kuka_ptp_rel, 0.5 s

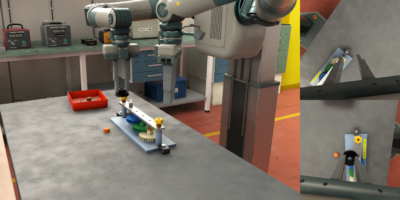R joints 83 22 -88 114 -96 92 11, 507 -31 955, 0 0 -100, -99 16 0, 28. L joints 114 52 -121 129 94 -72 -149, 474 264 994, 1 0 -100, 66 75 0, 43. Torso joints 740. Base. Camera 959 1064 1286, -44 -84 -30, -89 46 0

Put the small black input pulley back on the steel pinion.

R: PTP_REL {A1 -1.18, A2 -1.19, A3 -1.22, A4 3.02, A5 -1.81, A6 -0.27, A7 -1.48}
R: GRIP(0.3)
